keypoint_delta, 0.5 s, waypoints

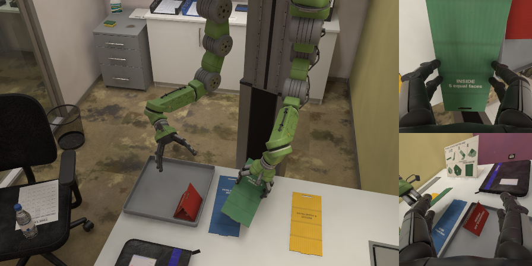R -116 1028 1062, 39 34 -86, -91 30 -29, 126, tips 19 -72 148, 18 74 147, -18 74 147, -18 -74 147. L 181 1127 1005, -30 94 14, -85 -33 40, 95, tips 18 56 148, 18 -55 147, -18 -55 147, -18 58 147. Base. Camera 1250, -2 64 76, 100 2 0

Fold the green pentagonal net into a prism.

R463460483507420512562513504t500496499i500500500m500500499r500500500 L474472493481440545412487541t500478500i500539496m500539496r500458496 B500500500
